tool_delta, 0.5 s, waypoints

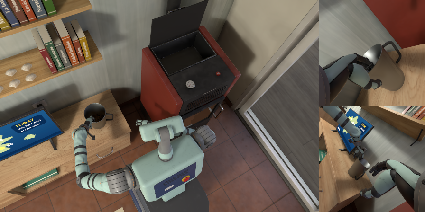R 5 1535 562, -38 92 12, -83 -39 40, 50, tips 12 8 104, 20 70 105, 5 71 105. L -331 1654 619, 5 97 23, -16 24 -96, 33, tips 13 -17 104, 20 -62 106, 5 -62 105. Camera 1810, 7 90 42, 100 -8 0

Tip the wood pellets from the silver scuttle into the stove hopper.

R500499501500500500501t500499500i500500500m500500500 L501508549497499501481t500491500i500510500m500510500
